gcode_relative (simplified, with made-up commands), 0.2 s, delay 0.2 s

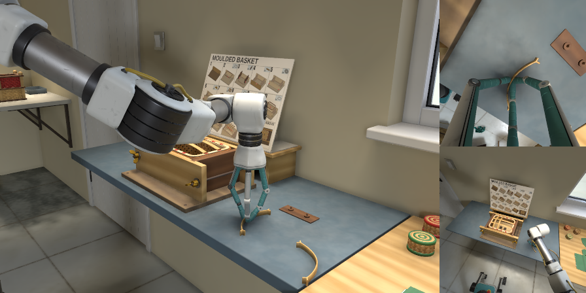R 564 -412 12, 0 0 -100, 6 -100 0, 1, tips 0 -11 199, 4 2 199, -5 3 199. Base. Camera -170 -980 483, 71 65 -28, 67 -74 0

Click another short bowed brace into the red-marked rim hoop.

G91 G1 X4.2 Y3.0 Z20.3 A-0.2 B-0.7 C2.3 S0.0
